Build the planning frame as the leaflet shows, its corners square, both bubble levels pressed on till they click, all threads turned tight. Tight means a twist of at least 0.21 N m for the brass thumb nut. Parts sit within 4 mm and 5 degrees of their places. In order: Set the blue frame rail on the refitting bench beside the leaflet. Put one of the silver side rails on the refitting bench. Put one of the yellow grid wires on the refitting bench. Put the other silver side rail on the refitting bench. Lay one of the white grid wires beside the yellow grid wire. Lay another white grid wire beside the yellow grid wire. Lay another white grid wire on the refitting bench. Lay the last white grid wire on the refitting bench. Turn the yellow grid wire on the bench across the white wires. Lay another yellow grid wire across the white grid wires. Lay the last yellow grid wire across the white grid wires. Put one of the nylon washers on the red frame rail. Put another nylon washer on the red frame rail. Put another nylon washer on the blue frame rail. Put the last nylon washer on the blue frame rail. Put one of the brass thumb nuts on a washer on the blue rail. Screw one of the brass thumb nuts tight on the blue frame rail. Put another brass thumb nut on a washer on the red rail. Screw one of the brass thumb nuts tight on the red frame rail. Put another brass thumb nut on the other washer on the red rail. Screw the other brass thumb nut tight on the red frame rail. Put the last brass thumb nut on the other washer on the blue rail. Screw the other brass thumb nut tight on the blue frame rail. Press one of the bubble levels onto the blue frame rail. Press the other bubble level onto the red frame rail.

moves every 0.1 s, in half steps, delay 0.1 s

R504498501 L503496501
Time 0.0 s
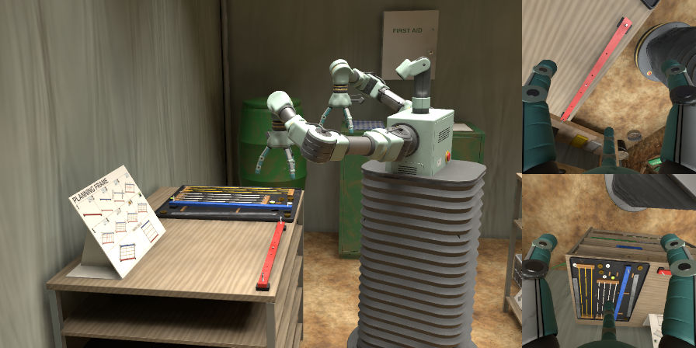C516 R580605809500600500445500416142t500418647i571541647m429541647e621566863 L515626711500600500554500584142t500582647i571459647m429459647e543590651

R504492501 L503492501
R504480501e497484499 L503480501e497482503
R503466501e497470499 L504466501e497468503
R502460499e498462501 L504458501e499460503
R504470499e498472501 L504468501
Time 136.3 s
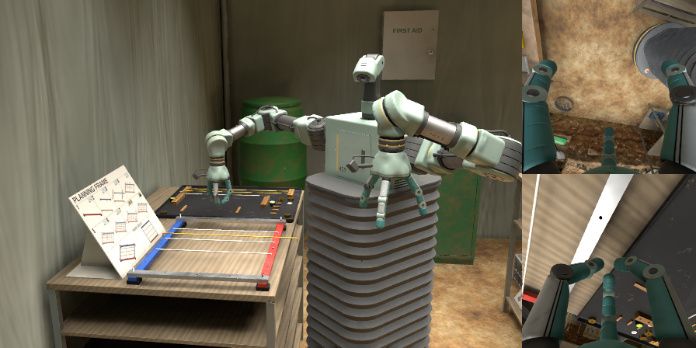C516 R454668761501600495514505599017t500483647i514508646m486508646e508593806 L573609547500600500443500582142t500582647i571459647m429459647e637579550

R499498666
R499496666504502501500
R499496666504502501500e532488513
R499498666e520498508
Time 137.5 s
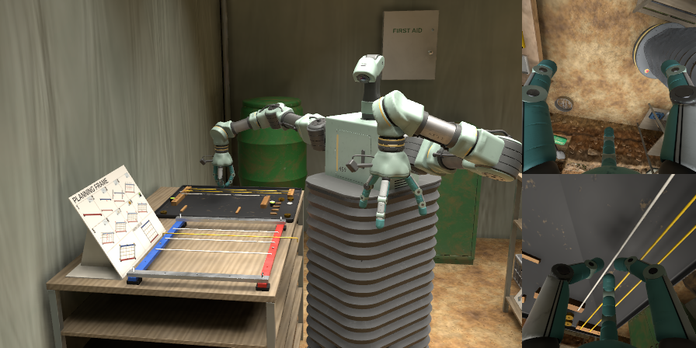C516 R453672833501600499515501599017t500483647i514508646m486508646e515592809 L573609548500600500443500582142t500582647i571459647m429459647e637579550

hold
hold
hold
hold
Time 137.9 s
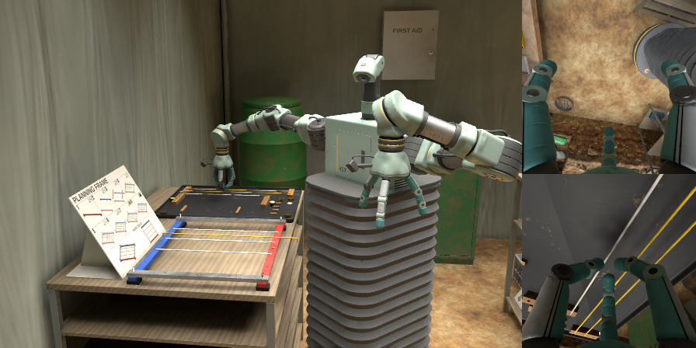C516 R453675836500600500515500599017t500483647i514508646m486508646e514593809 L573609548500600500443500582142t500582647i571459647m429459647e637579550

hold
hold
R503498497
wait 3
R504504499
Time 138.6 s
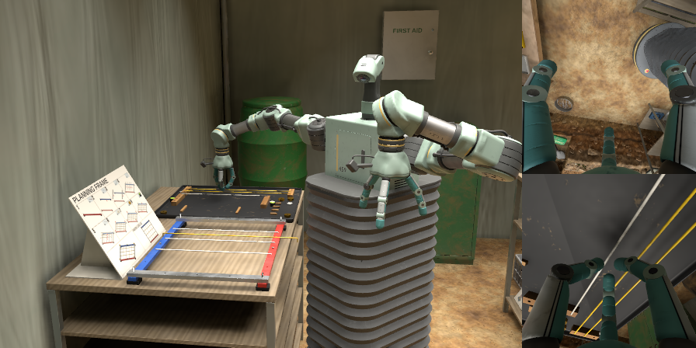C516 R453675836500600500515500599017t500483647i514508646m486508646e514593809 L573609548500600500443500582142t500582647i571459647m429459647e637579550

R502514499
R502524499
R502530499
R503532501
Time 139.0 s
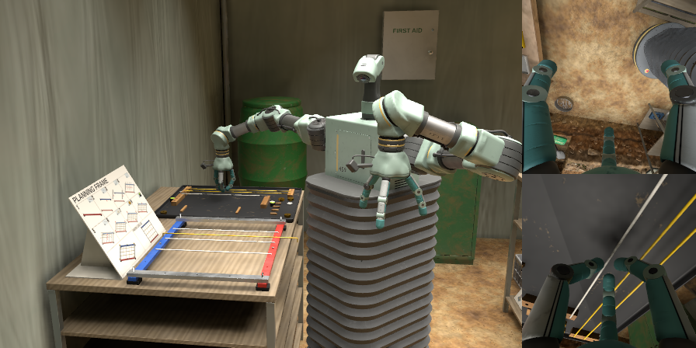C516 R453678836500600500515500599017t500483647i514508646m486508646e513594808 L573609548500600500443500582142t500582647i571459647m429459647e637579550

R503532501
R503528501
R502522499
R502514499
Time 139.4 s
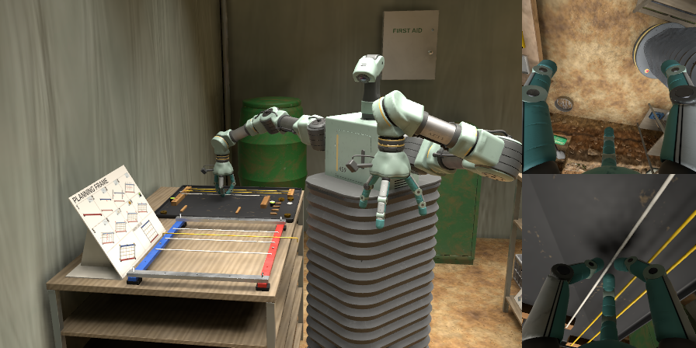C516 R453683836500600500515500599017t500483647i514508646m486508646e511596807 L573609548500600500443500582142t500582647i571459647m429459647e637579550

hold
hold
Rt500504500i497498500m503499500
Rt500505500i496498500m503498500
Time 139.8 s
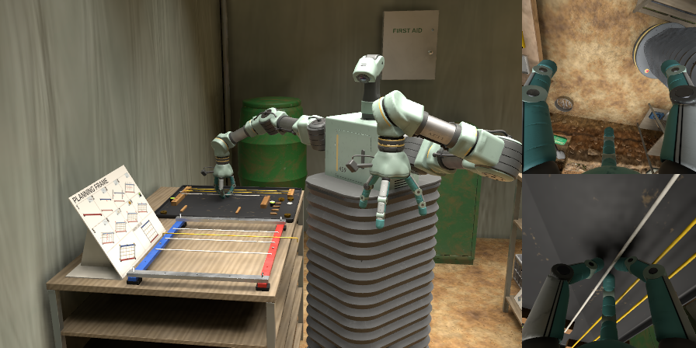C516 R453685836500600500515500599017t500483647i514508646m486508646e510596807 L573609548500600500443500582142t500582647i571459647m429459647e637579550

Rt500505500i496498500m504498500
Rt500505500i496498500m504498500
Rt500505500i496497500m504498500
Rt500505500i496497500m504498500
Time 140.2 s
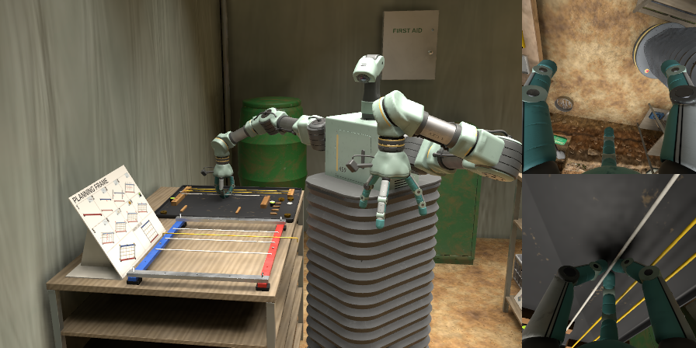C516 R453685836500600500515500599006t500490647i510506647m490506646e510596807 L573609548500600500443500582142t500582647i571459647m429459647e637579550

Rt500505500i496497500m504497500
Rt500500499i495497500m504497500
Rt500503499i498499499m501499499
Rt500506497i494496496m505497497
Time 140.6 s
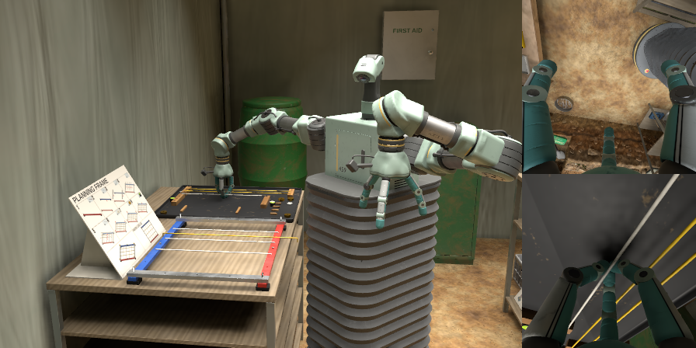C516 R453685836500600500515500599001t500491648i507504648m493504647e510596807 L573609548500600500443500582142t500582647i571459647m429459647e637579550

Rt500509496i492495494m508495495
R502490499
R502482499t500508496i492495495
R502470499
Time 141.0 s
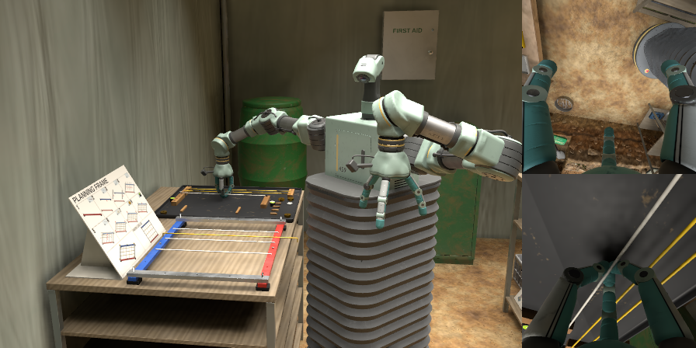C516 R453685836500600500515500599000t500494647i506504647m493504647e510596807 L573609548500600500443500582142t500582647i571459647m429459647e637579550

R504458499
R502444499
R504432499
R502428499e522482510
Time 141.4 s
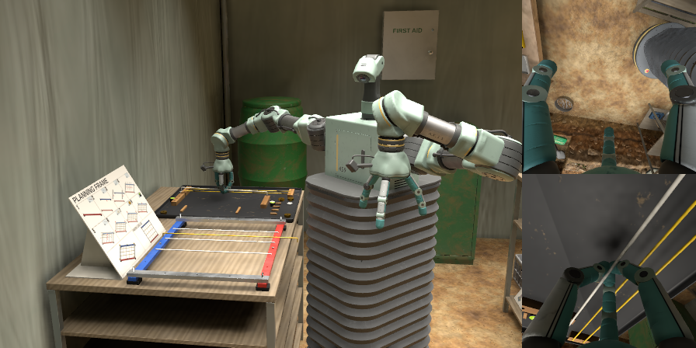C516 R453678836500600500515500599000t500494647i506504647m494504647e512594808 L573609548500600500443500582142t500582647i571459647m429459647e637579550

R502434499
R502452499
hold
hold
